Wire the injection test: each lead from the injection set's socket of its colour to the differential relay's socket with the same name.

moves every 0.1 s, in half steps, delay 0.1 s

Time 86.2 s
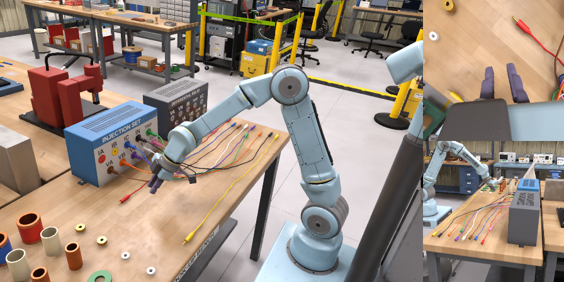C530 R470659437455587477454500589022e559567451

R583502425499446499500
R586504422499446499500
R584510426499446499500
R576526435499454499500
R560542447499466499500
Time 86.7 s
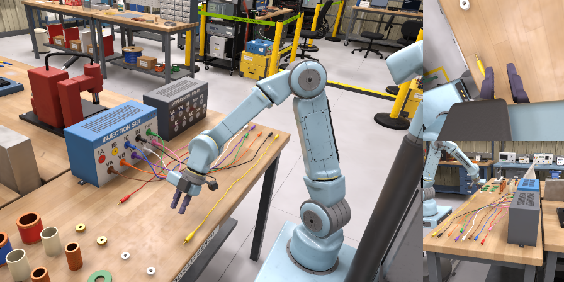C530 R492662417471587460418500558022e567565454

R539546462499478499500
R520538480
R507524493
R504512499
R500504500500500500500
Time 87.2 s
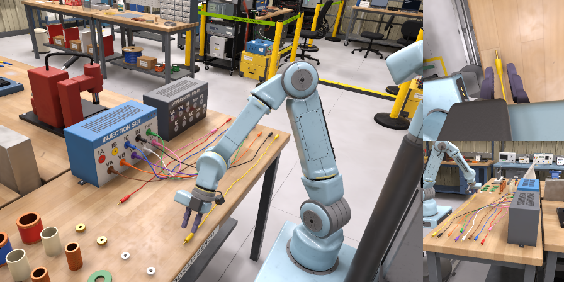C530 R498670412476587456413501549022e563568458

hold
hold
R500514500500502500500
R501528499
R501534499500502500500
R500530500
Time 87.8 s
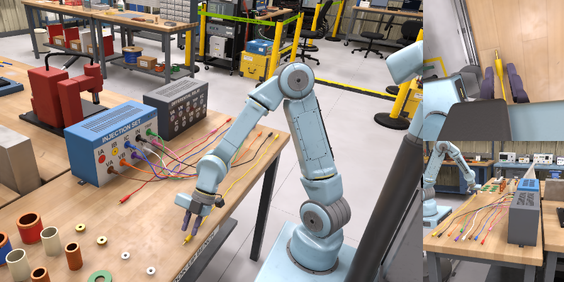C530 R498674412475587457413500550022e559570460

R500522500
R500514500
R500506500
hold
R500504500500500500478
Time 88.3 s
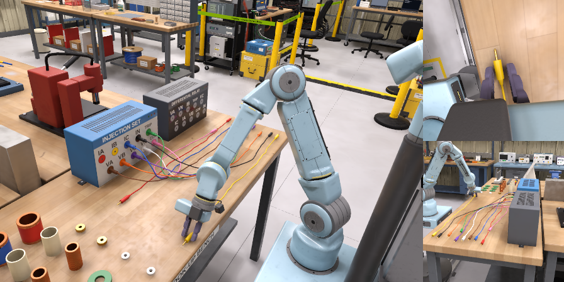C530 R498678412475587457414500550022e556572461

hold
hold
hold
hold
hold
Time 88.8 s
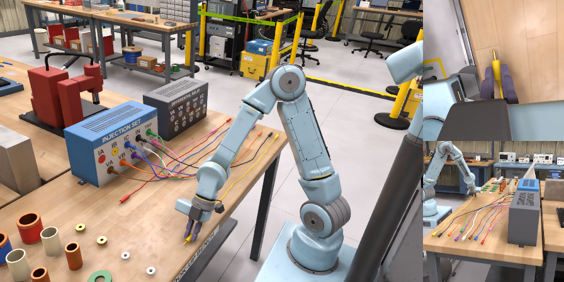C530 R498678412475587457414500550012e557572462

hold
hold
R496486504500502500500
R490464510500506500500e529478475
R480436522500512500500e550466460
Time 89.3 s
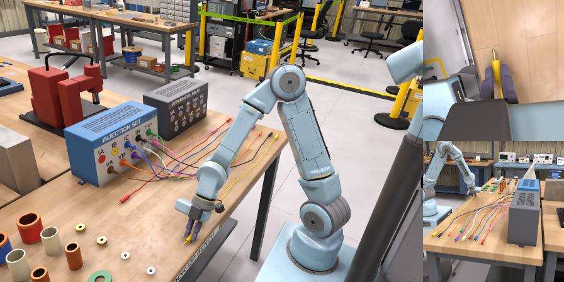C530 R498676413474587457414500552012e560569459

R468420536500522500500e556466457
R453428554500536500500
R440450567500546500500
R433472571500548500500
R434482573500550500500
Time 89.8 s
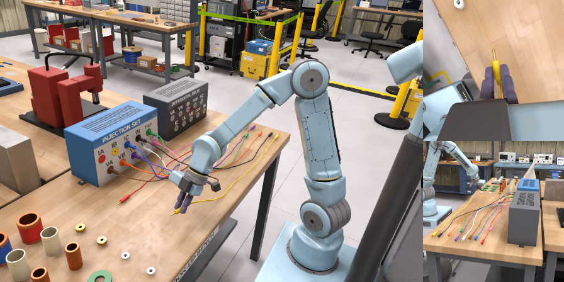C530 R485659426463587467434500575012e567564450

R434486573500550500500
R434486573500550500500
R432486574501552501500
R435486574501552501500
R435486574500552500500
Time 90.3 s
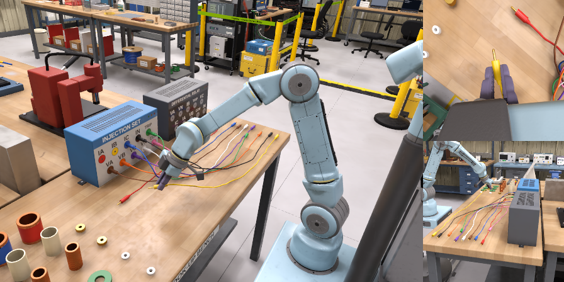C530 R467655446452587487476500597012e558566446

R435488574500552500500
R435488574501550501500
R434488575501552501500
R435490574500550500500
R434494570500550500500
